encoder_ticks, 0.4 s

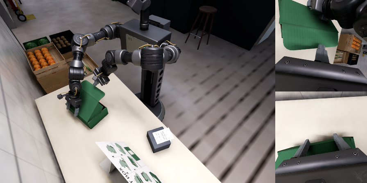R joints 100 0 -120 61 -55 -1 -27, 732 -70 86, 46 2 -89, 4 -100 0, 80. L joints 120 15 -112 113 -40 -5 8, 527 -28 225, 34 -48 -81, -15 -88 46, 0. Torso joints 695. Base. Camera 850 628 921, -50 -43 -75, -66 75 1
3184,2051,680,2737,1427,2036,1736,80,3409,2216,777,3336,1588,1994,2133,0,695,0,0,2048

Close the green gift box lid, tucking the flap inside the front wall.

3182,2055,680,2743,1432,2028,1739,80,3398,2194,780,3312,1591,1988,2133,1,695,0,0,2048
